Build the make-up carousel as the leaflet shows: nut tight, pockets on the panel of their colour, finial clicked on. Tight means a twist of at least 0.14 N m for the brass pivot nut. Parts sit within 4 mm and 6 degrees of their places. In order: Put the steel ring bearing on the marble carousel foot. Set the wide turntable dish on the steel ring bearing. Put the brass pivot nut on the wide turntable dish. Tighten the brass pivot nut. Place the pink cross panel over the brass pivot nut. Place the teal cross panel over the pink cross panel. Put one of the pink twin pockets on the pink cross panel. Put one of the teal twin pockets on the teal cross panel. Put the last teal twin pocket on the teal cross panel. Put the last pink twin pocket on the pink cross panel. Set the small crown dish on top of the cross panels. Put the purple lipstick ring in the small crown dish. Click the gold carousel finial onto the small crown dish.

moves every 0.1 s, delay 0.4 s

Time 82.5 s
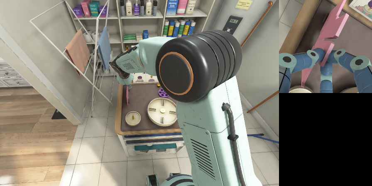C550 R480627374497591541600500507000t500490646i504505645m494505643e526526284

R544490479496466498500
R539493481496464499500
R538495482497463500500
R538496482500463502500
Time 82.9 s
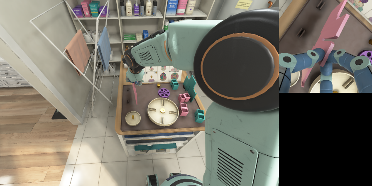C550 R498616365489593536595499532000t500490646i504505645m494505643e540516272

R540496481501464503500
R546498477502466504500
R551499475502470504500
R549501476502479503500t499526482i474478473
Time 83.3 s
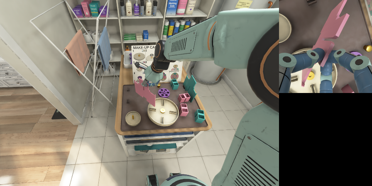C550 R513613357476594523570500572000t500490646i504505645m494505643e547513268

R541504479501489502500
R528510485500495500500
R515513492
R507510497
